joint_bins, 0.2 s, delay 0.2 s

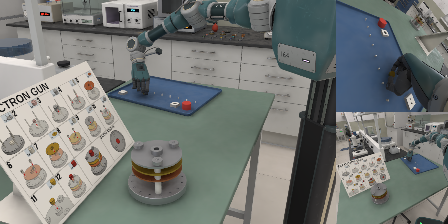R joints 71 83 -114 45 152 -82 -134, 306 -614 9, 0 -1 -100, 22 98 0, 8, tips 17 30 106, 18 61 108, 6 43 74, -10 40 66, -21 39 60. Torso joints 751. Base. Camera 805 635 523, -40 -82 -41, -90 44 -1

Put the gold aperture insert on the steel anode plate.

128 128 128 128 128 128 128 0 128 128 129 128 128 129 128 128 126 128 128 126 128 129 127 128 128 128 128
